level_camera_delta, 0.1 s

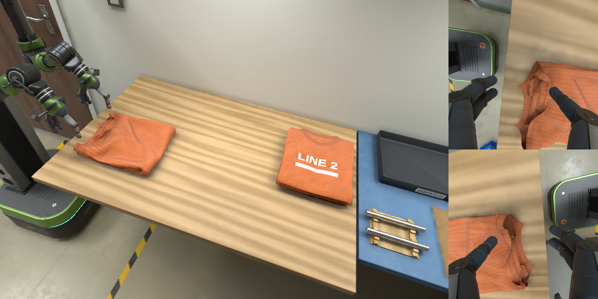R -566 749 785, 7 100 -3, -92 7 39, 85, tips 0 -52 146, 12 51 147, -12 51 147. L -510 755 969, 7 100 -2, 97 -8 -24, 85, tips 0 52 146, 12 -50 147, -12 -50 147. Base. Camera 843, 4 72 69, 100 -6 0

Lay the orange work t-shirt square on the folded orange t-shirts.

R516504497502500505507t500496499i500504500m500504500 L514504494501502505507t500504500i500496500m500496500 B500500500
